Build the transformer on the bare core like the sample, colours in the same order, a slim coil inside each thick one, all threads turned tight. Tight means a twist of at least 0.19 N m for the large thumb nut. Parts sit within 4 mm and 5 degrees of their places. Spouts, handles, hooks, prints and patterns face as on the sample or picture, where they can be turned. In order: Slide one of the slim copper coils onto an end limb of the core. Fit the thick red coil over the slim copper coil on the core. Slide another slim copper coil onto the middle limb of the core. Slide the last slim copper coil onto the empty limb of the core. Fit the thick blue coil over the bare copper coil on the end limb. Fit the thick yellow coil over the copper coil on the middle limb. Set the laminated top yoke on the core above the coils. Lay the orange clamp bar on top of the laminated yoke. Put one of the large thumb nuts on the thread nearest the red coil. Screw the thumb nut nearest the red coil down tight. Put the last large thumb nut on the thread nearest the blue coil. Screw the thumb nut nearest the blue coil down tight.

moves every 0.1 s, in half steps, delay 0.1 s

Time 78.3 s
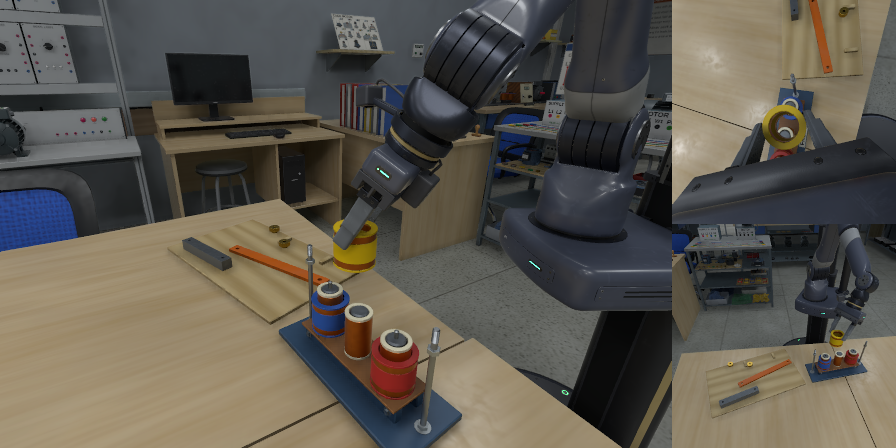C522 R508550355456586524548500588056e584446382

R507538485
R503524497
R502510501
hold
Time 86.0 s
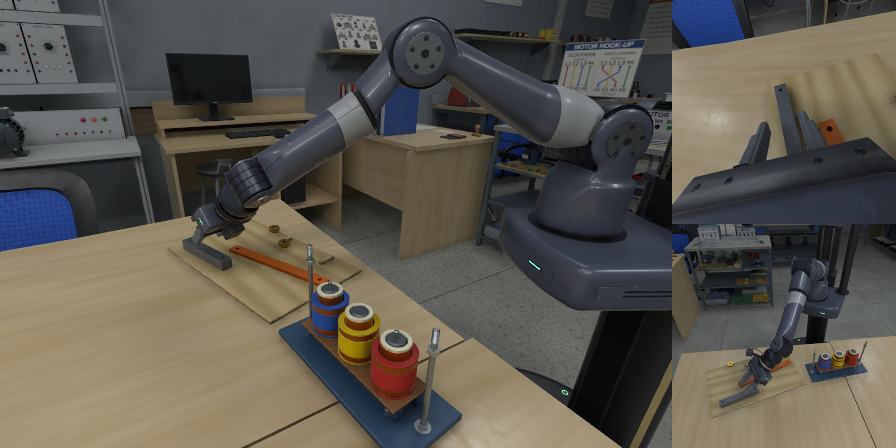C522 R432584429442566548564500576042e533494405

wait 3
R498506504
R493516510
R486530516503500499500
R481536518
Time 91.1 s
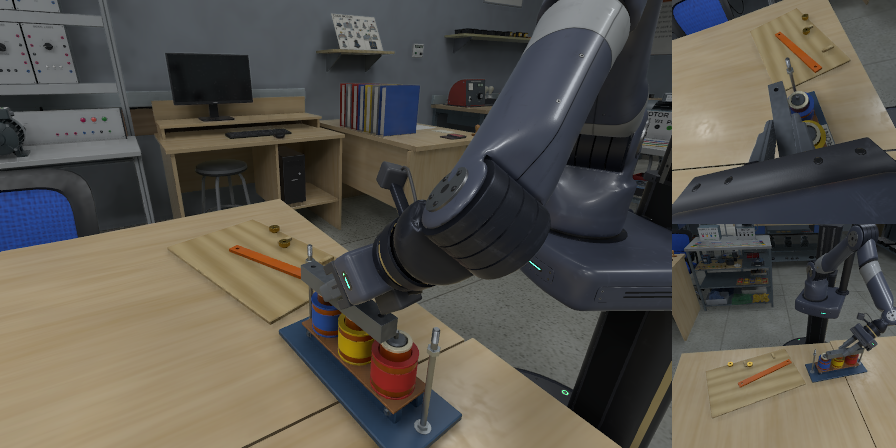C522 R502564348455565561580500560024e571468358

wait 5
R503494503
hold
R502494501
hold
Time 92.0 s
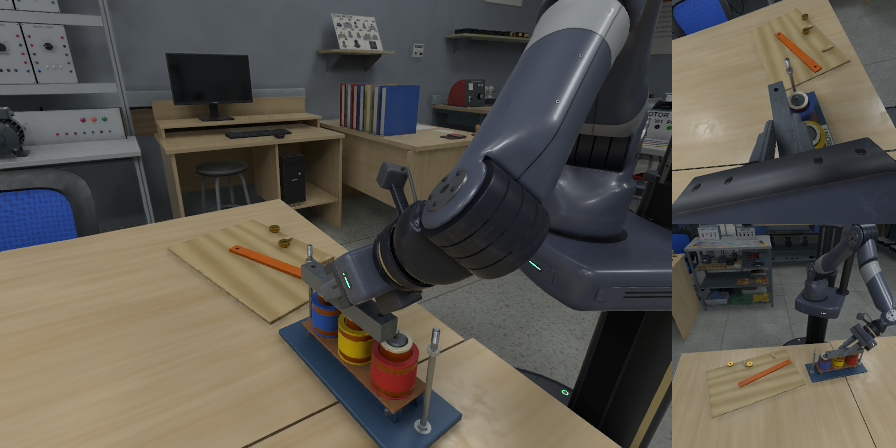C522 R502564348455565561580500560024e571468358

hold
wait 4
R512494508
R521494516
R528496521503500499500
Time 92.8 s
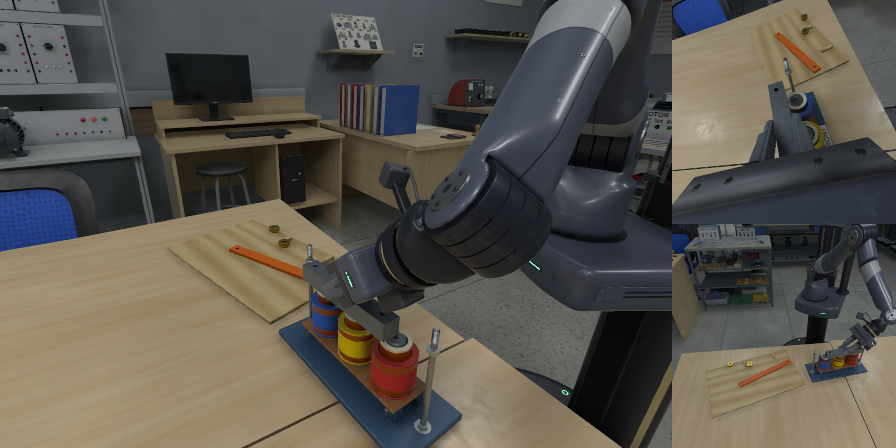C522 R503564349455565561580500560024e571468358

R528500521
R520504513500500500500
R510506507
R503506503
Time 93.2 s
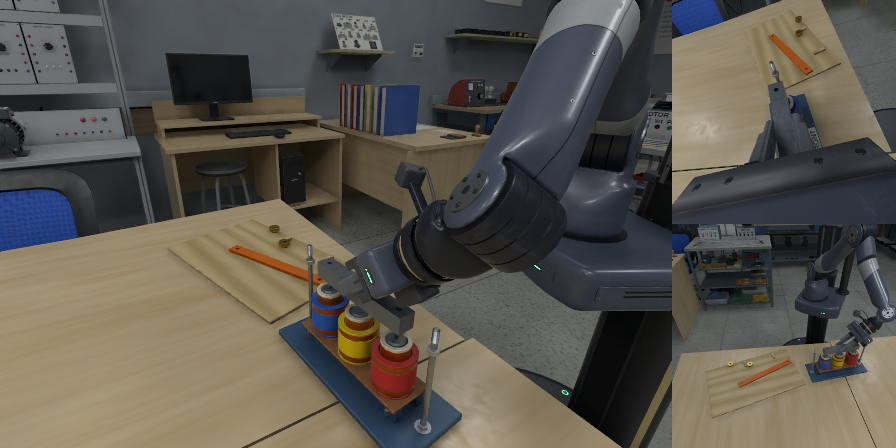C522 R508565352455565561580499560024e573465360

R502506501
R502504501
R502504501
hold
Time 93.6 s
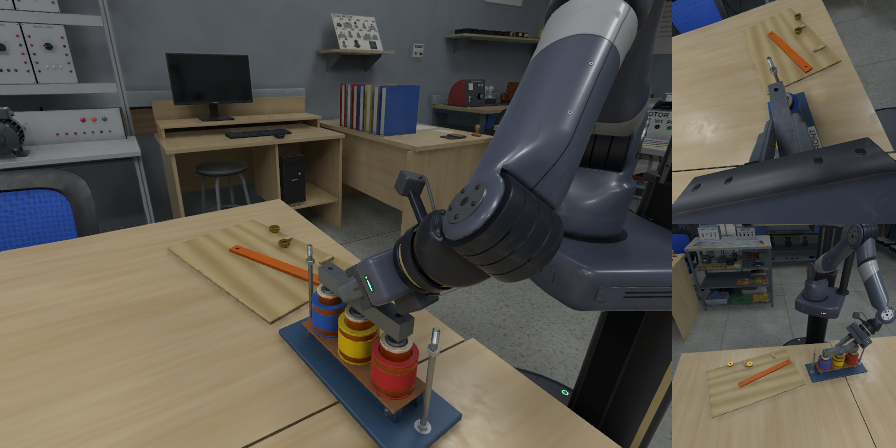C522 R508567353455565561580499560024e573466359

R502498501
hold
hold
R504500502
R504506502
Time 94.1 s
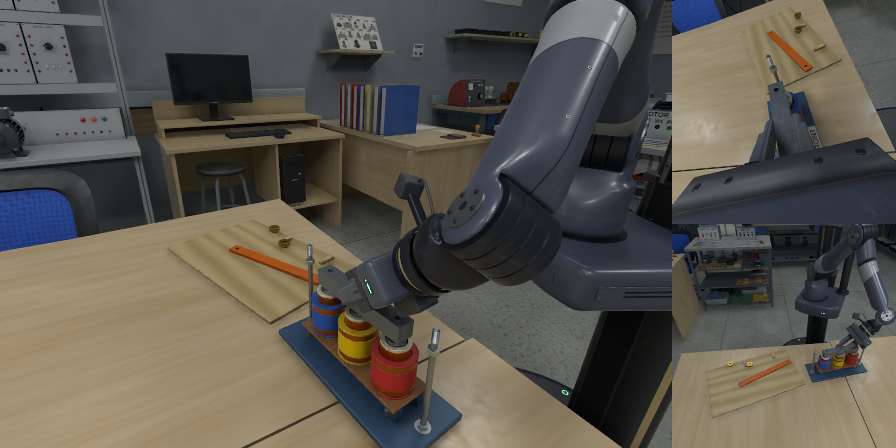C522 R508568353455565561580499560024e572467359

hold
hold
hold
R501498503500500500510
R501498503500500500507
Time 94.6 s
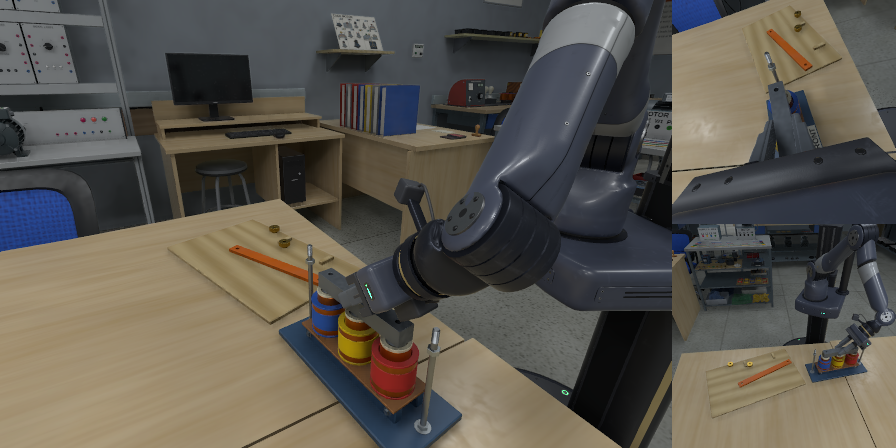C522 R508569353455565561580499560024e572467358

hold
hold
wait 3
R502484501
R501464503
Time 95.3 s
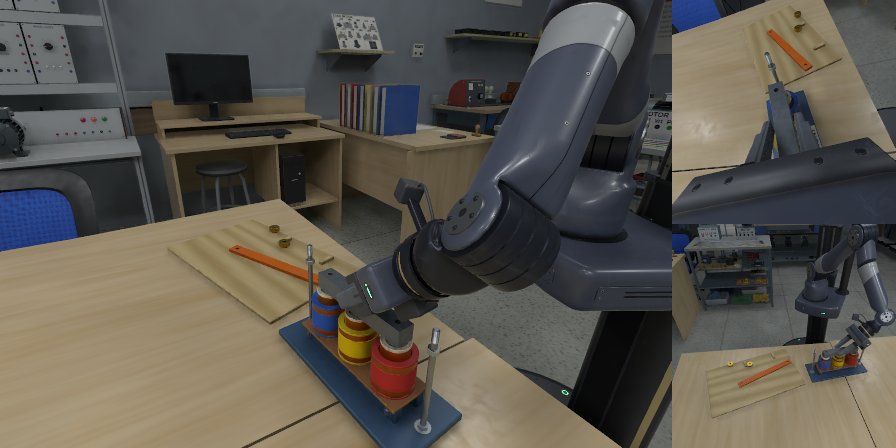C522 R508569353455565561580499560031e572467358

R499440508
R493426521500498500512
R478432549500494500500
R461452577501492503500
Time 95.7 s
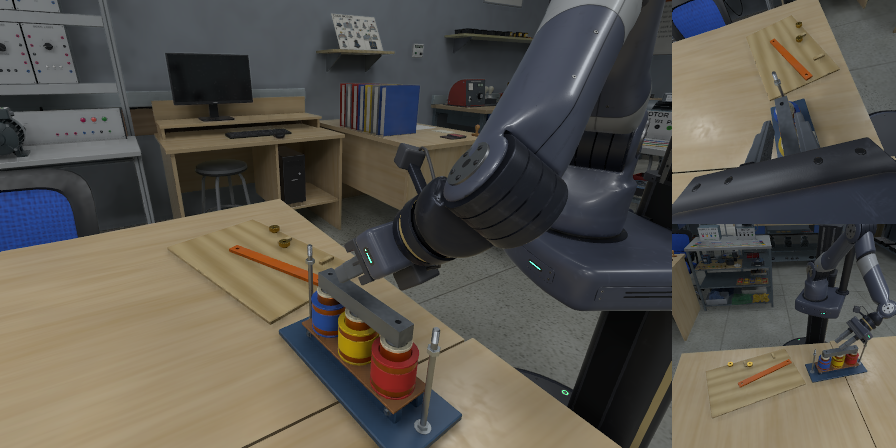C522 R507558354455565561580499560032e575461363

R453474595503490503500
R451492599503486503500
R451502601501486503500
R453508600501486503500
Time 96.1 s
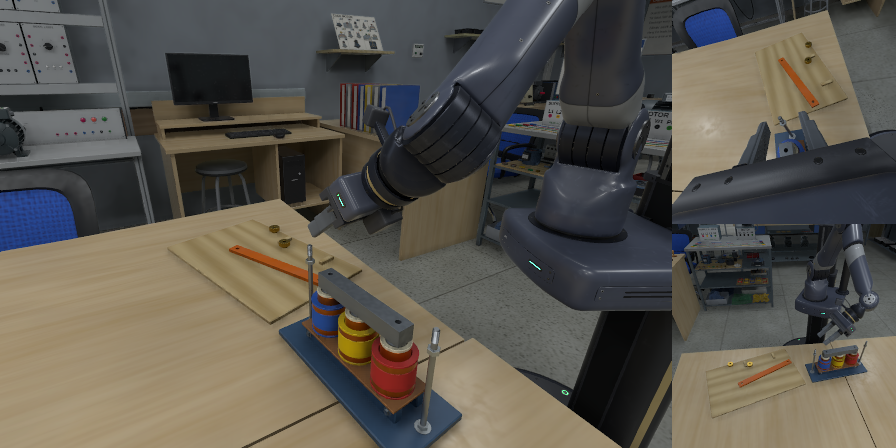C522 R498552373449564558575500567043e574454376

R453514600504486502500
R452518597504486502500
R453526595501486503500
R455534596501486503500
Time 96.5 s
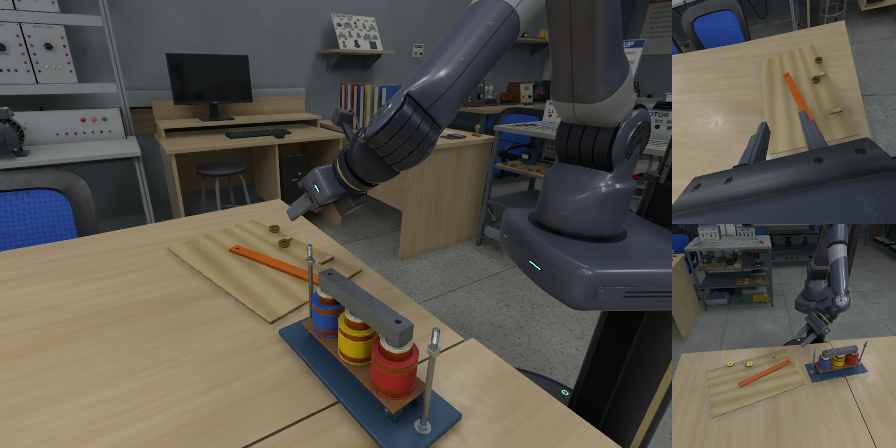C522 R487555395443562553567499574043e569453386

R456548588501486503500
R459562578501486503500
R464576561501490503500
R471586546501494503500
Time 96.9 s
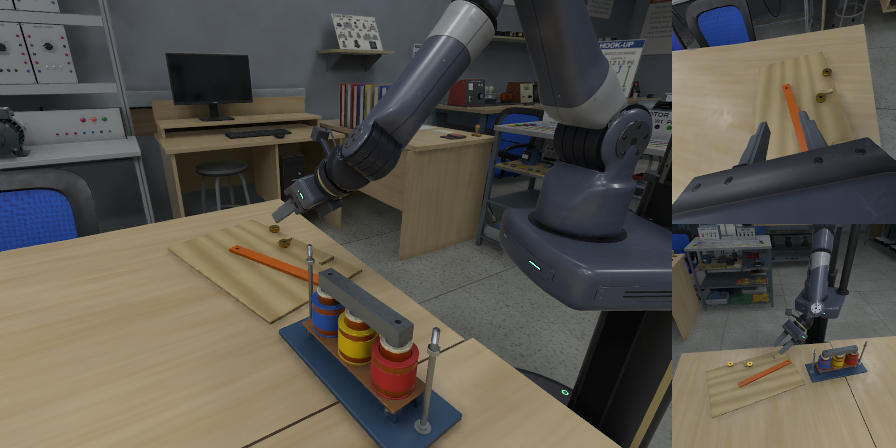C522 R477565413436561547559500581043e559458396

R478582530
R487570518
R494548508
R496530505
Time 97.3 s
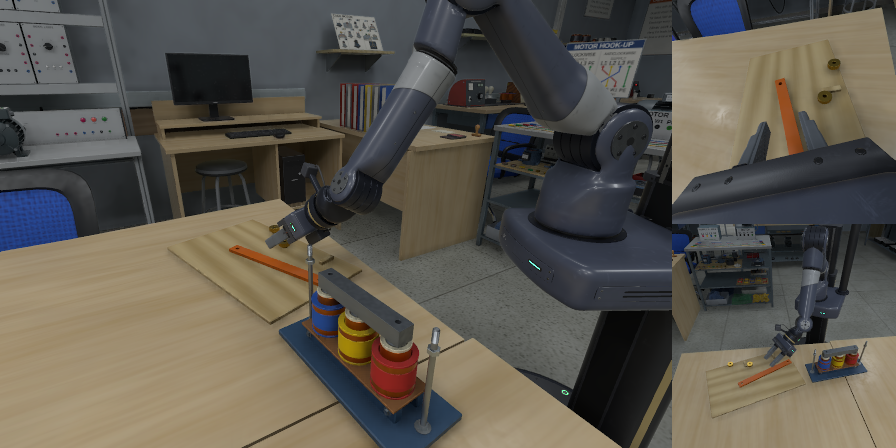C522 R472583421435561545557500582043e546471399

R499514502
hold
hold
hold
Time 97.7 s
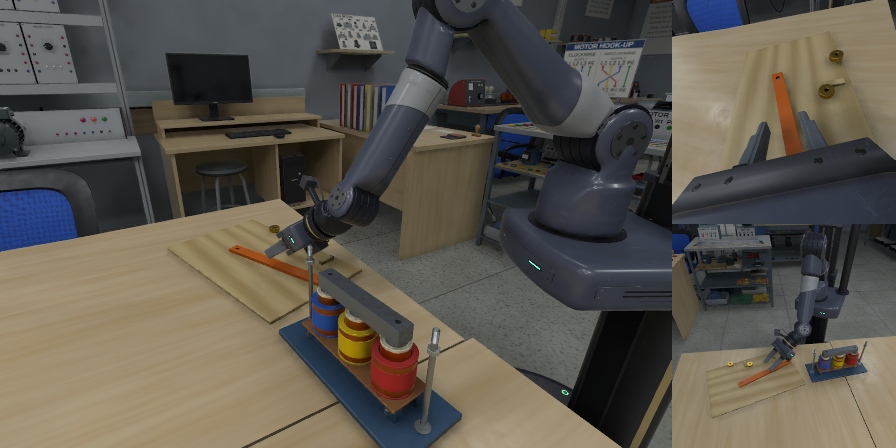C522 R471587421435560545557500582043e544475399

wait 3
R492508507
R485520515
R478532521502498501500
R474536519
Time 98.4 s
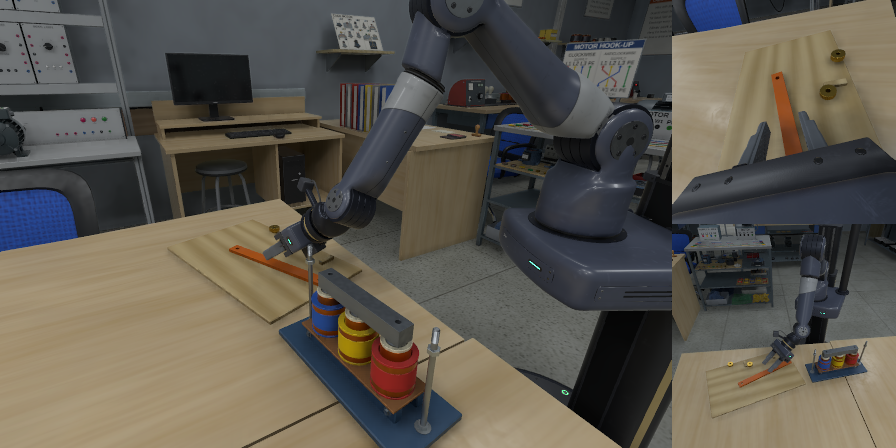C522 R469589423435561545557500582043e542477400

R477526516
R486514511
R496506505
hold
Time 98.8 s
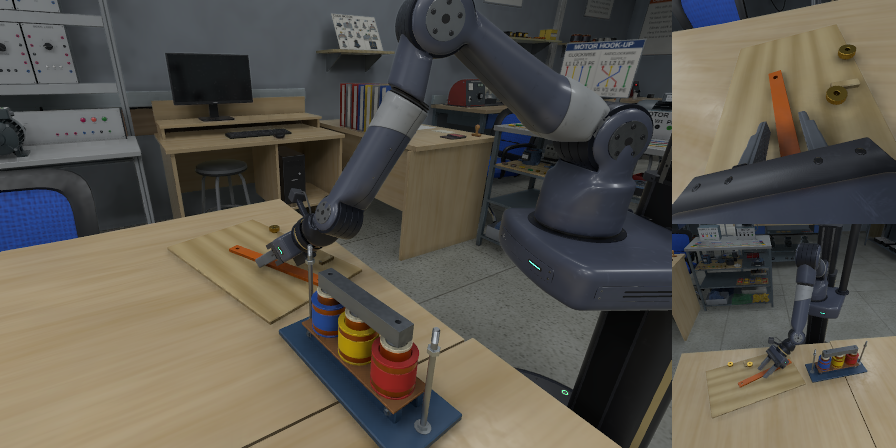C522 R465595426434560545556499583043e538483402

hold
R502498501
hold
R502498501500500500474
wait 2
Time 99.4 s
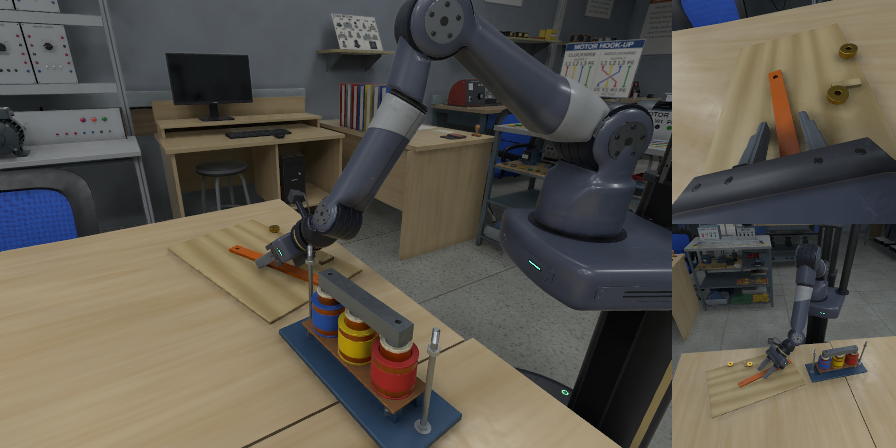C522 R464596426434560545556499583040e538484402

hold
hold
hold
hold
R502498501500500500490
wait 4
R502484501
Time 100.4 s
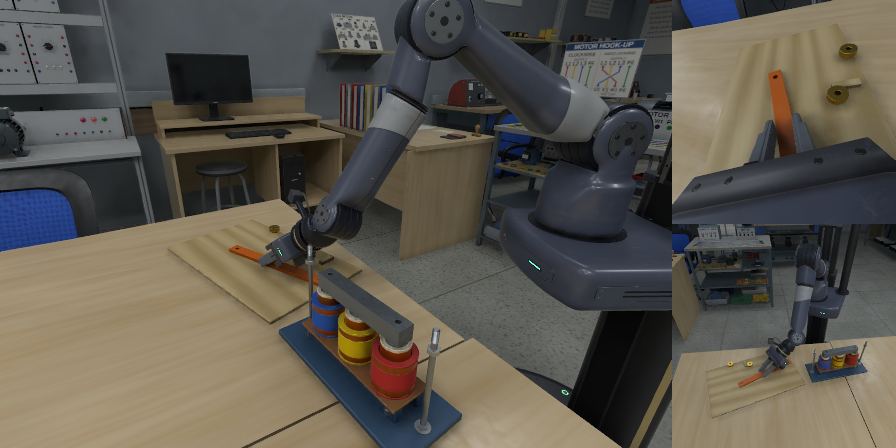C522 R464596426434560545556499583025e538484402

R503466499
R506438492
R510418478499502502500
R518412460499506502500
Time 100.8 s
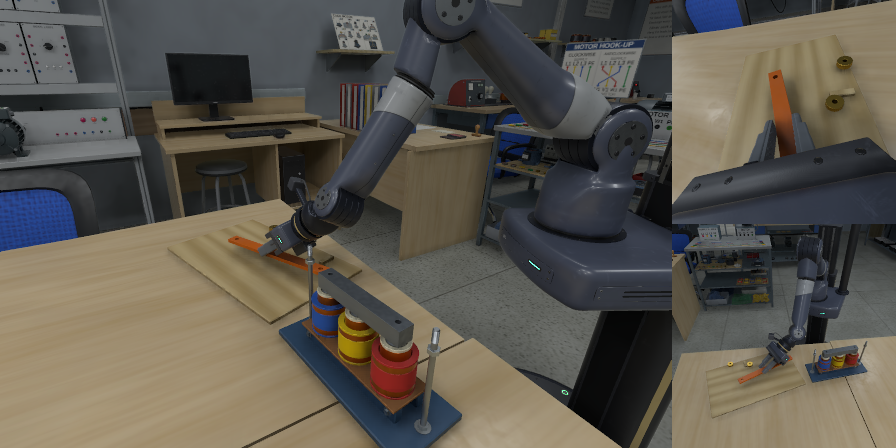C522 R465587425434560545556499583025e541478402

R526414446500508500500
R531418435500510500500
R530422432500512500500
R531426431500512500500
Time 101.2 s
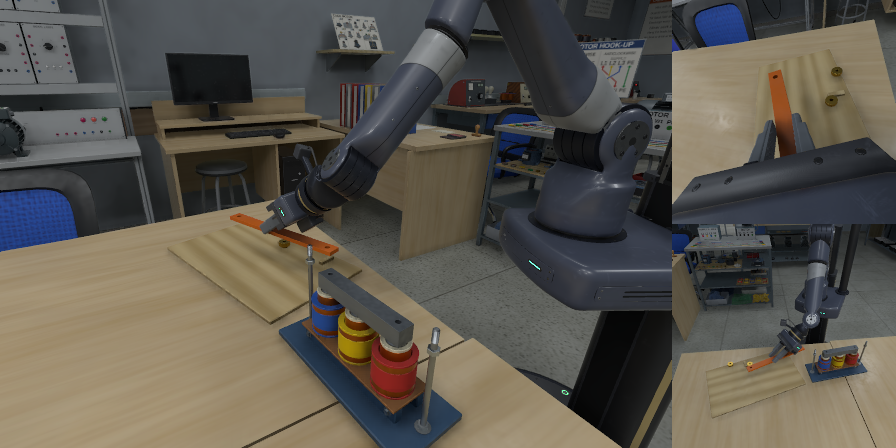C522 R471569412437560550562500579025e552465395

R533426427500512500500
R536428424499512502500
R537434422499510502500
R538442416500510500500
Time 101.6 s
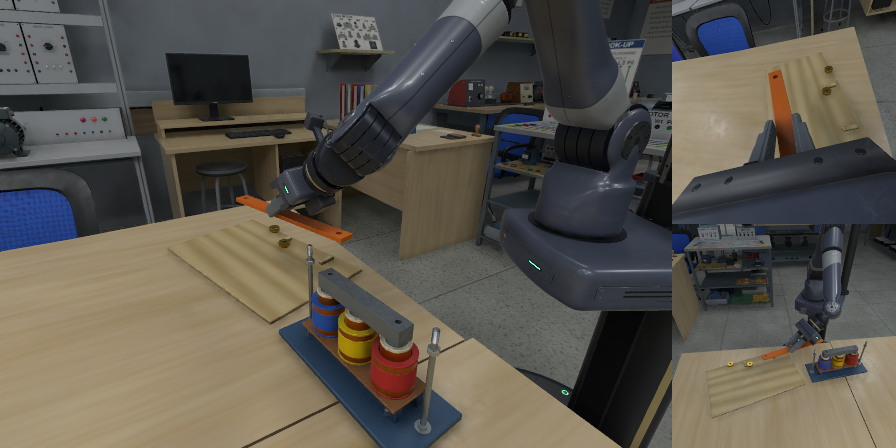C522 R478554396442560555568500573025e563457387

R539450412500512500500
R541460409500512500500
R543472408500510500500
R543486408499510502500
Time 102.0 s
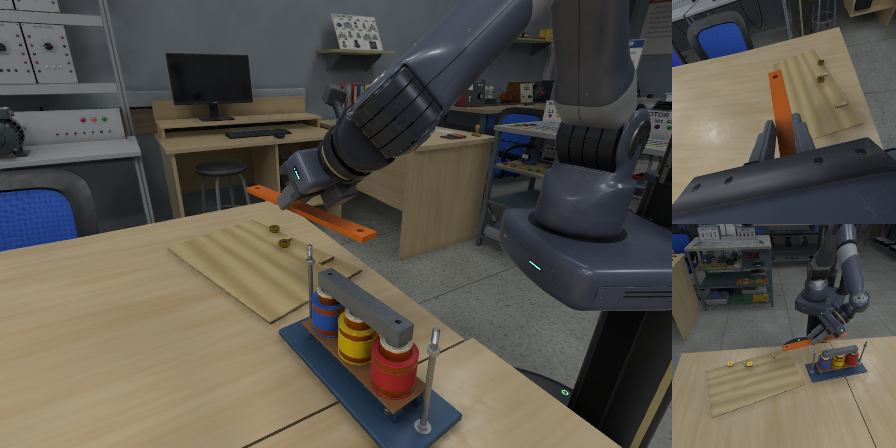C522 R486545377447560560574499567025e570455379

R542496405499512502500
R542510407500512500500
R538526416500508500500
R528540438
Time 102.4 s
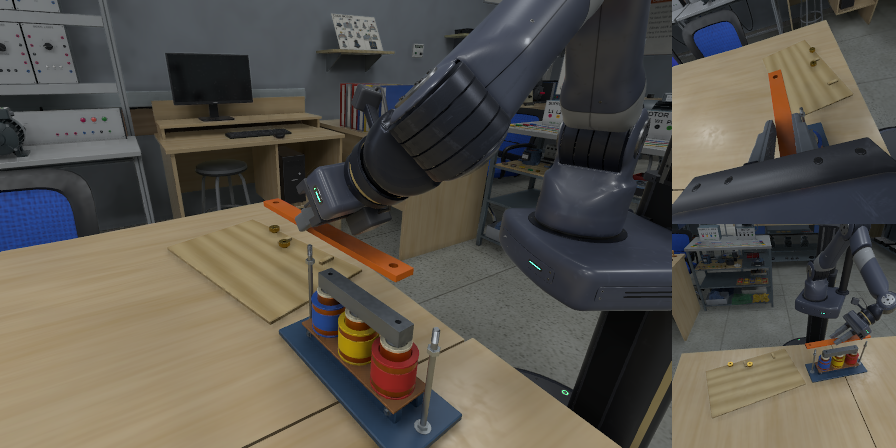C522 R495546356452560564580500560025e573459368

R518546464500502500500
R509540484
R503528497
R502512501
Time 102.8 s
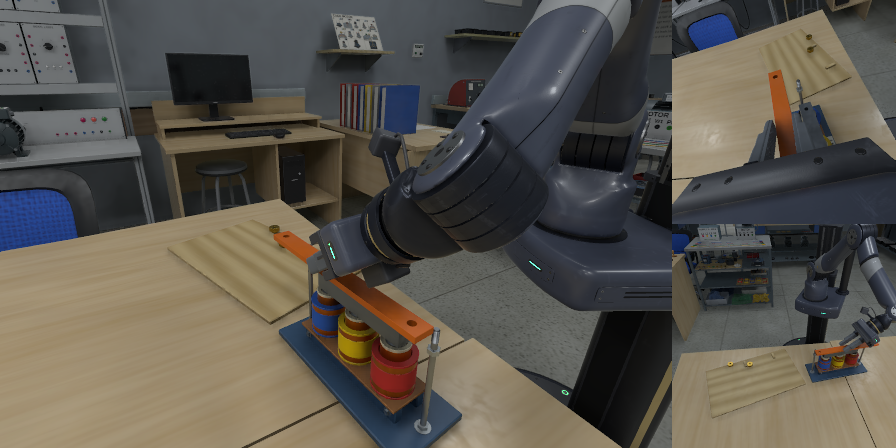C522 R498555349453560565581500559025e571467359

hold
hold
hold
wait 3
R511496509
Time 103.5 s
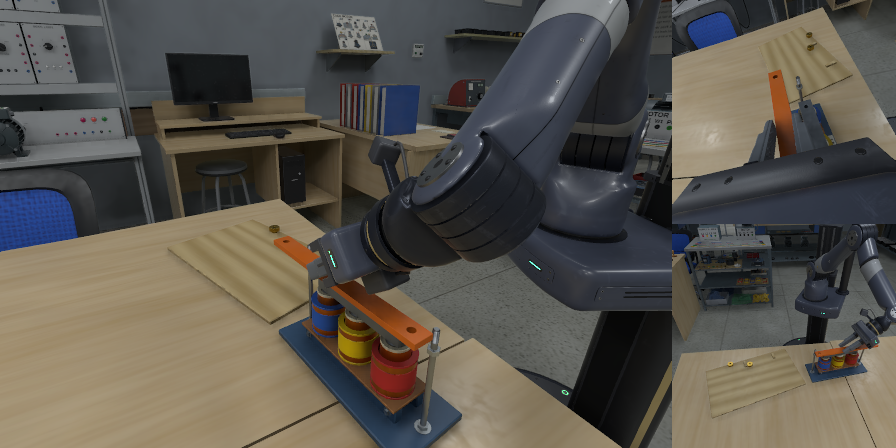C522 R498556349453560565581500559025e571468359

R521496516
R532498521
R538500523
R532502521
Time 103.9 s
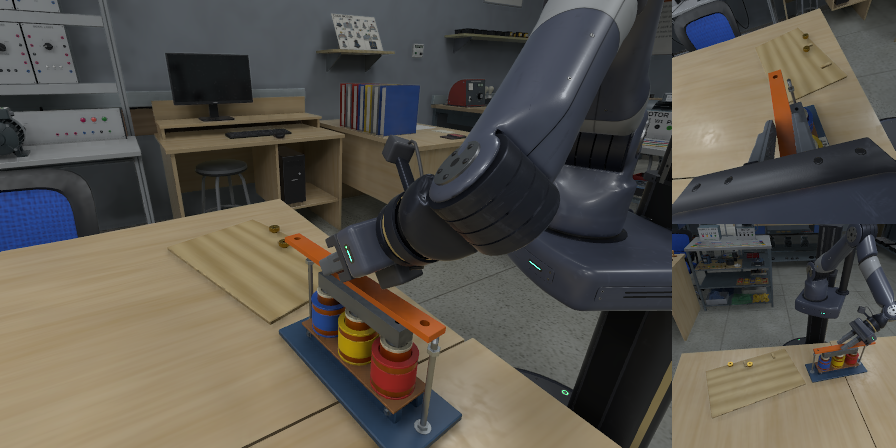C522 R503556352452560564580500559025e573465360

R519504515500500500500
R509504509
R505506504
R501506503
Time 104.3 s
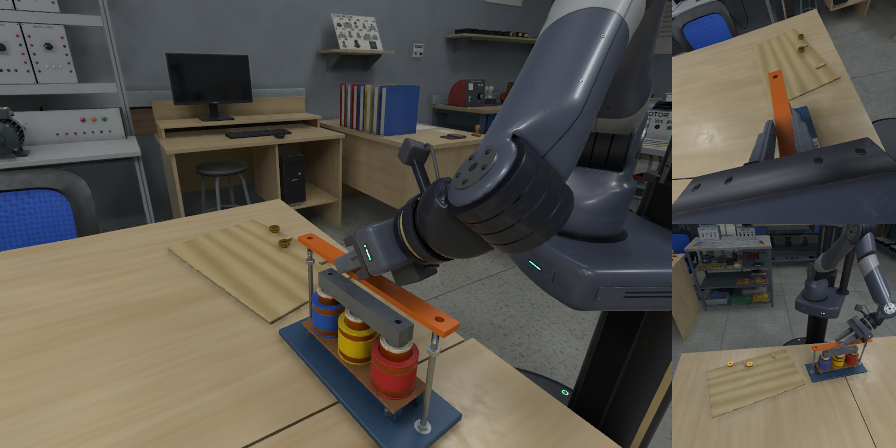C522 R506558354452560564580500560025e575463361

R498504505
R498502505
R501502503
R503502499
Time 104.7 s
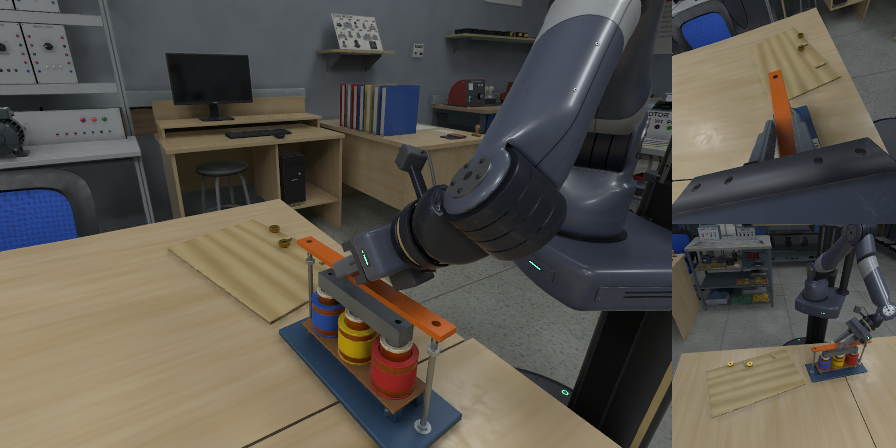C522 R506559355453560565580500559025e574464361

R503502499500498500500
hold
hold
hold
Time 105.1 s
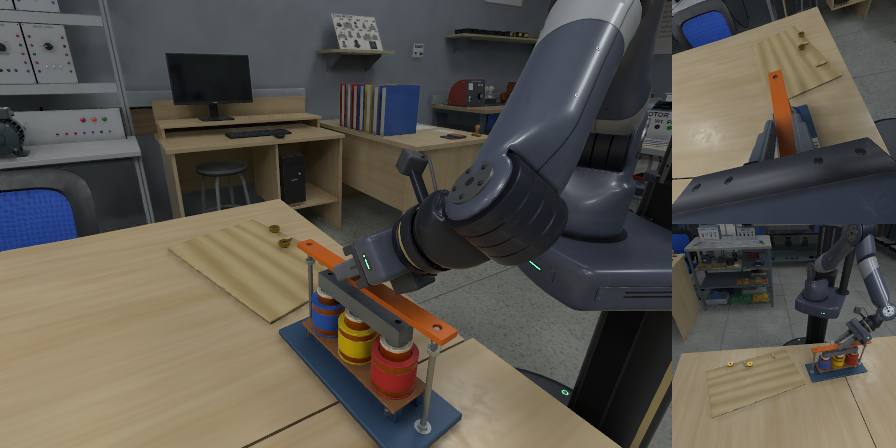C522 R506560355452560564580499560025e574464360

R502508501
R504518502
R502520501
R501514503
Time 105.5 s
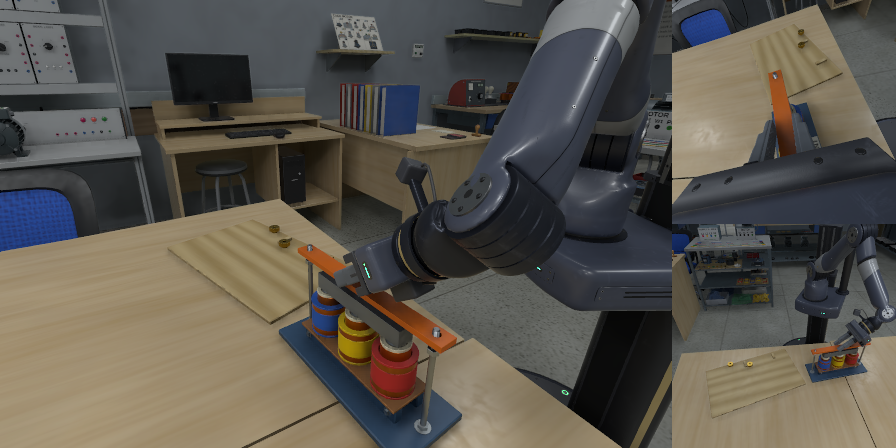C522 R506563355452560564580499560025e573465359

R501506503
hold
hold
R502500501500500500510
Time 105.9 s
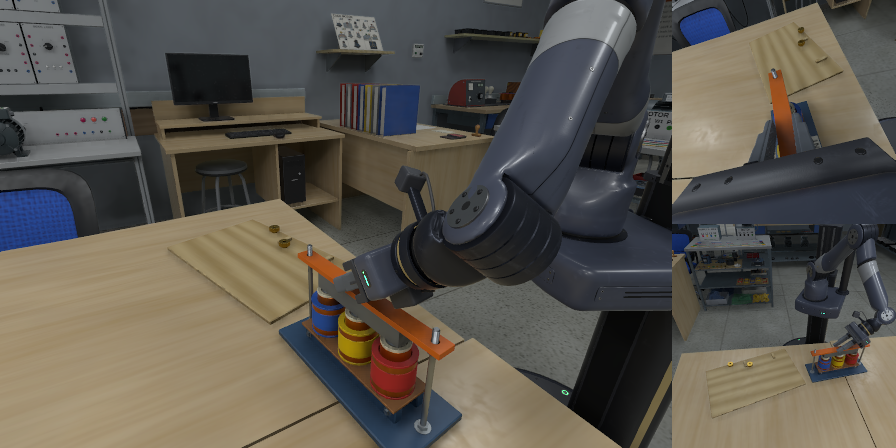C522 R506565355452560564580500560025e572467359

R502500501500500500507
hold
hold
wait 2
R501484503
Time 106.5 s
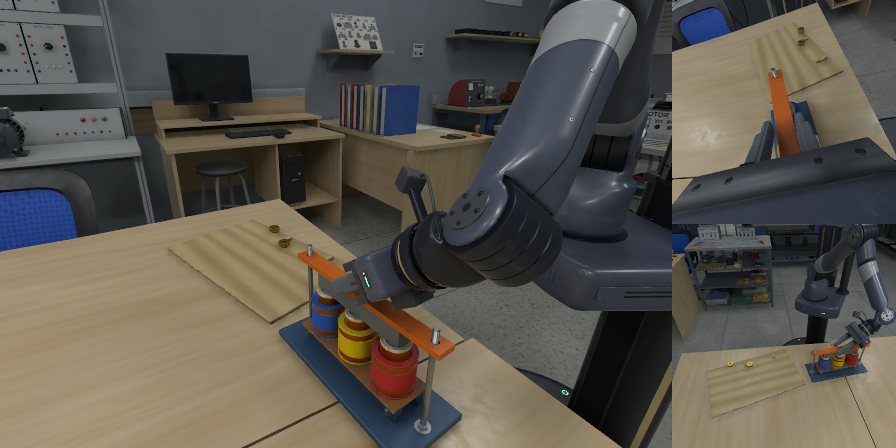C522 R506565355452560564580499560032e572467358

R500466504
R497446512498498499500
R492434523498496499512
R481444548494488495500
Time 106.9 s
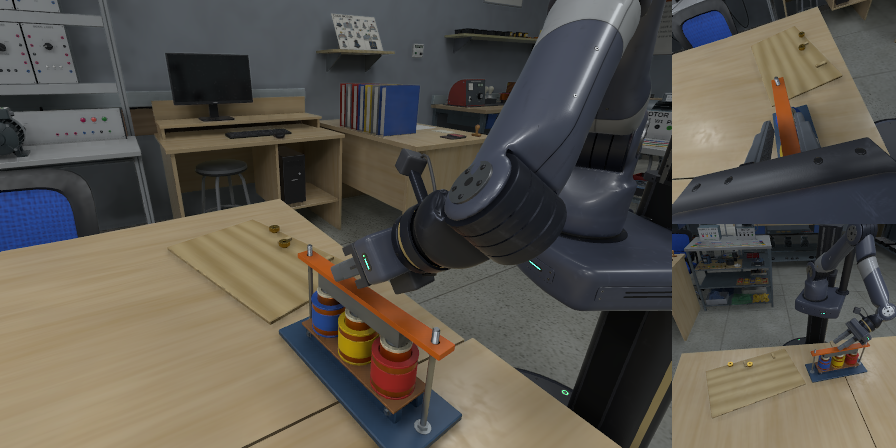C522 R506559356452560564579499561032e574463362

R467464573491478491500
R462482586493472492500
R459494587494470495500
R458498589496468498500
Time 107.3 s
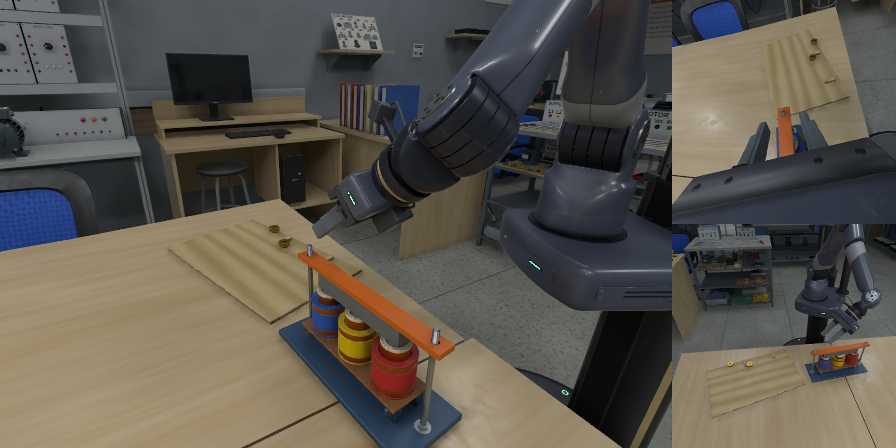C522 R499550369446566553570499572044e577452376

R457498592501466503500
R458500593501464503500
R458504595502464501500
R458508593500466500500
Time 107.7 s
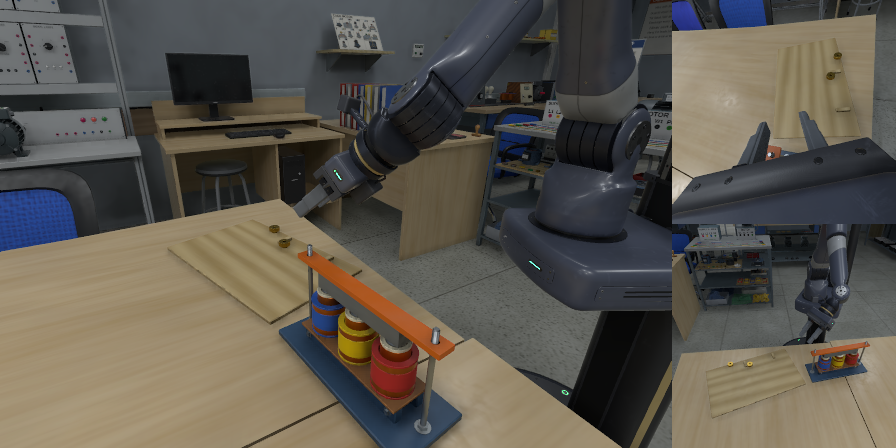C522 R490550389435567537549500587044e577447391

R458514593500466500500
R460518589499466497500
R463522587499466493500
R466526586499466488500
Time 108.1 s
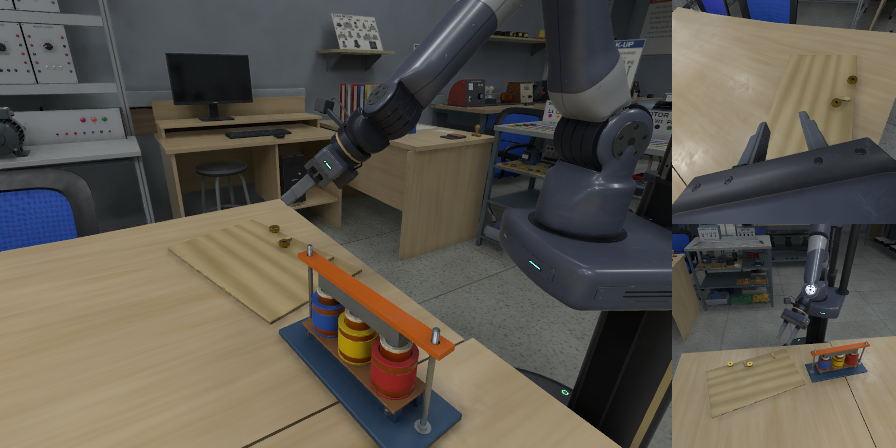C522 R481554409429567519525500597044e573447404

R469528580498468486500
R473528571499472482500
R475528566500474480500
R480532565502474477500
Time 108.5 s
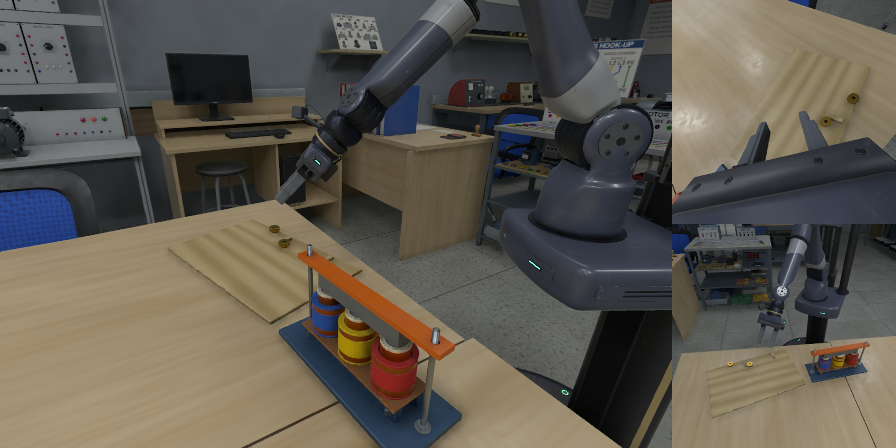C522 R474560426434575501501500600044e566451418

R481532562502474475500
R483530558505476474500
R484530556505478474500
R486530555505478474500
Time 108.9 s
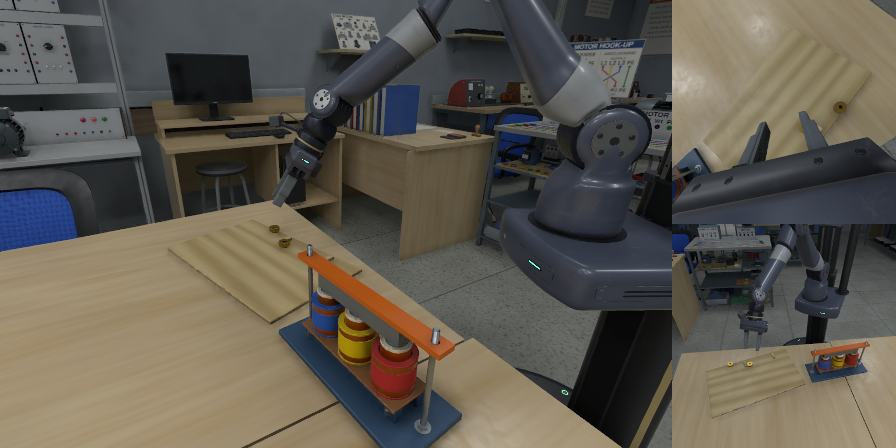C522 R469567440450586491482500598044e558459428

R486530555507478475500
R486528555510480474500
R487528553511480474500
R487532553511478474500
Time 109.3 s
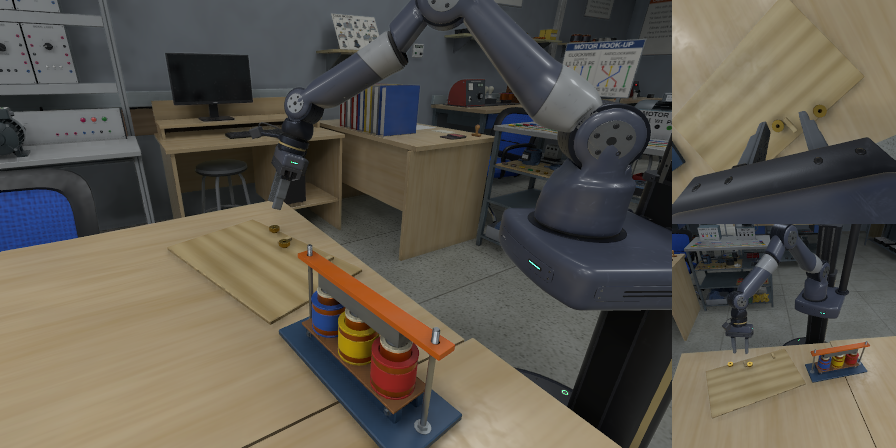C522 R466574452471595489467500594044e549471435

R490534552511478474500
R490536548512480477500
R493538541513482480500
R498534525512486483500
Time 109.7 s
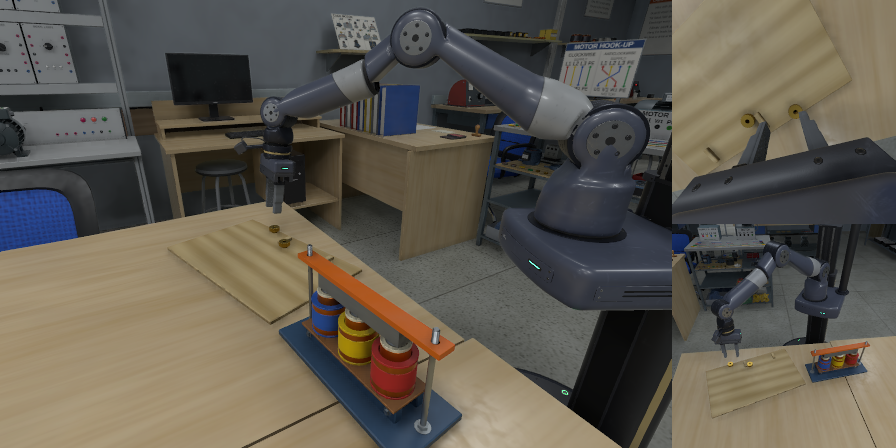C522 R463582464491599495452500587044e540488440

R500524511508490488500
R501510503
hold
hold
